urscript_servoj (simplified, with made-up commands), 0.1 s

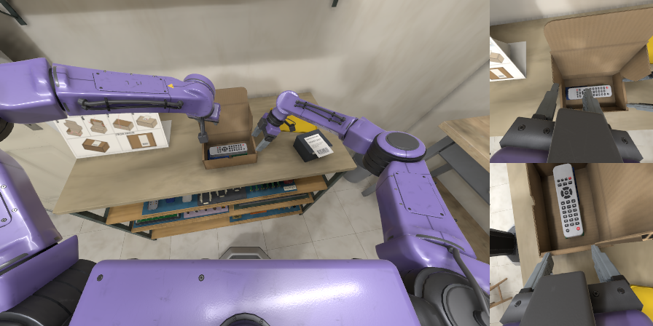R joints 85 25 82 65 -42 -78 -46, 595 -55 931, -8 46 -88, 99 17 0, 75. L joints 130 30 52 107 -76 -72 88, 573 133 1077, 54 10 -84, -7 -98 -17, 48. Torso joints 793. Base. Head 0 57. Camera 117 0 1496, 54 0 -84, 0 -100 0
right: servoj([1.4788, 0.4327, 1.4297, 1.1310, -0.7301, -1.3561, -0.7961])
right: rq_move(52)
left: servoj([2.2695, 0.5248, 0.9021, 1.8754, -1.3247, -1.2490, 1.5437])
left: rq_move(125)
set_torso([0.793])
set_base([0.000, 0.000, 0.0000])
set_head([-0.0003, 1.0014])

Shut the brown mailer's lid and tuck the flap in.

right: servoj([1.4674, 0.4200, 1.4208, 1.1147, -0.7413, -1.3539, -0.8042])
right: rq_move(50)
left: servoj([2.3026, 0.5238, 0.9243, 1.9058, -1.3755, -1.2941, 1.2781])
set_base([0.000, 0.000, -0.0001])
set_head([0.0018, 0.9987])
